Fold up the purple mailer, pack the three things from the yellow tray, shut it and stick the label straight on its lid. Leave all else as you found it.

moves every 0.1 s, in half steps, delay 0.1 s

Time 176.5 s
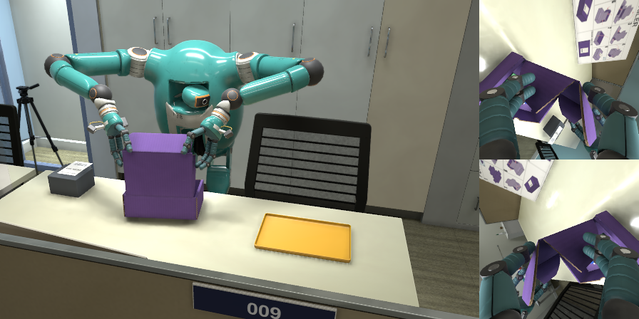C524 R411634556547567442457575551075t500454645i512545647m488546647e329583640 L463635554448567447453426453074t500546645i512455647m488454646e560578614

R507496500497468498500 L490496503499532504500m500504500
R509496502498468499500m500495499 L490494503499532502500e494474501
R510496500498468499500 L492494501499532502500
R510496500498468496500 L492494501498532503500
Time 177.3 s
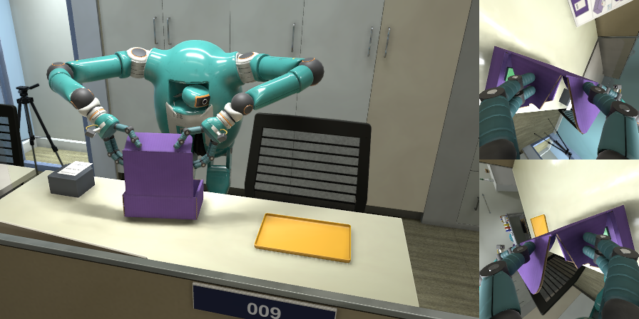C524 R415631557572563471441578523075t500453645i512545647m488546646e332592637 L459633556426563478439423482074t500546645i512455647m488454647e560580614

L496498502
Rt500501501
L499498502500500500500
hold
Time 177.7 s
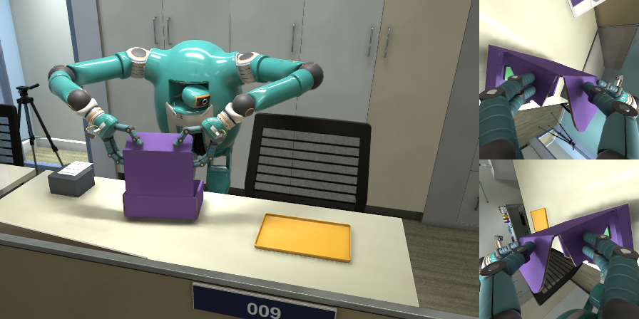C524 R415631557573563474441578521075t500453646i512545647m488545647e333593636 L458632556424562480440422484074t500546645i512455646m488455647e560581614

R502502501 L499502502500502500500
R501510506497492498500t500501500 L498510506499508502500m500506499
R500520510496484495500 L499518512498514506500
R499524512499480494500 L498522513500518507500
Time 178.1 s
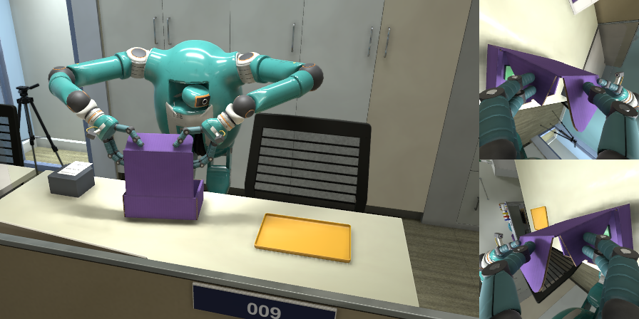C524 R415633558576561477442579517075t500453646i512545647m488545647e333596636 L458634557422561484440421488073t500546645i512455646m488457646e561584614

R500524510499478494500 L498524513500518507500
R502526511499478494500t500502499 L498526513498518506500m500502500
R502530514499480494500 L498528513499520504500
R502528517501480498500m500499500 L498526516500520503500m500499500
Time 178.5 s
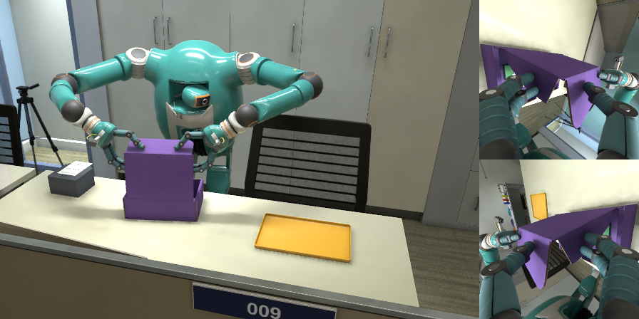C524 R415638561581557489444582507075t500452645i512547646m488541647e335602635 L458639560418558494442418497074t500547645i512453646m488459646e560592613

R502522517500478503500i500498500m500501500 L498522516500522500500m500497500
R502518517500478503500t500505500i500497500m500503500 L498516516501524498500i500504501m500496500
R503520520500478503500m500504500 L498518519502524497500
R502524527500474510500t500506501 L500522527500526490500t500498500
